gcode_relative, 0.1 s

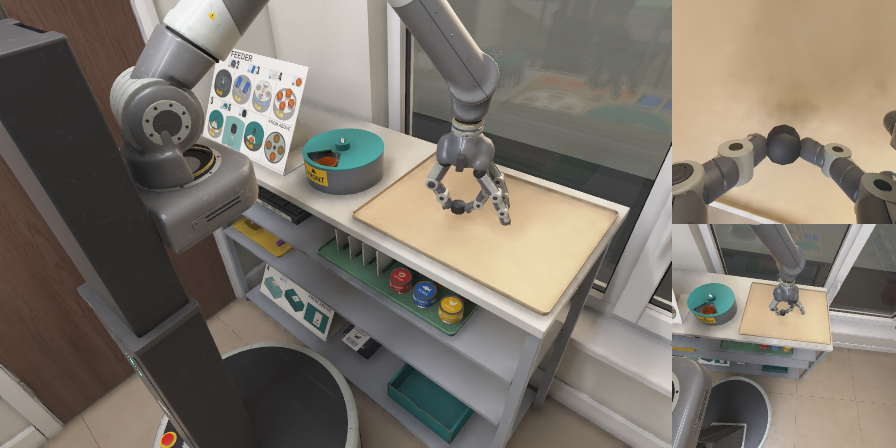R 511 -307 62, 0 0 -100, 33 -94 0, 25, tips 0 -26 175, 30 95 176, 0 22 177, -30 101 173. Base. Camera -212 -649 649, 54 56 -63, 66 -75 -9

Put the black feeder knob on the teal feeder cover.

G91 G1 X1.2 Y19.8 Z9.7 A0.0 B-0.1 C6.9 S10.0
M100 (ring) 0.0 -1.7 0.7
